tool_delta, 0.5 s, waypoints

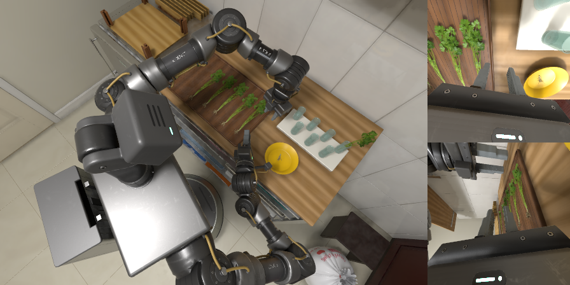R 142 803 346, 14 16 98, 27 94 -19, 22. L 252 823 455, -4 100 -3, 54 0 -84, 38. Base. Camera 919, 0 93 36, 100 0 0

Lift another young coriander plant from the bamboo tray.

R470484521519495533500 L467439531495463473500 B500500500
